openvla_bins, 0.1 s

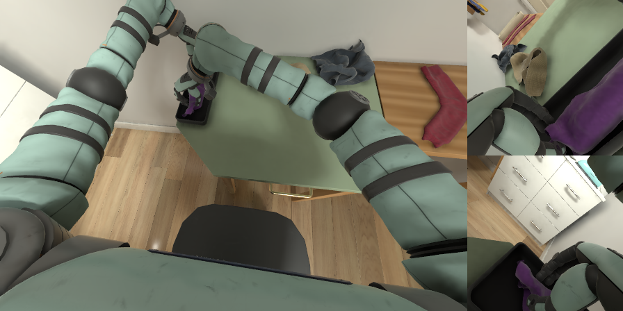R -132 -167 495, 4 34 94, -99 -14 9, 22, tips 13 25 104, 18 56 105, 3 62 105. L -109 -322 549, 4 34 94, -99 -8 7, 24, tips 13 -21 105, 18 -57 105, 3 -58 105. Base. Camera 1202, -4 -33 -94

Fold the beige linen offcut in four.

129 127 123 129 126 129 34 128 129 127 128 128 128 128 128 128 127 127 124 128 128 128 78 128 128 128 128 128 128 128 128 128 128 128 128
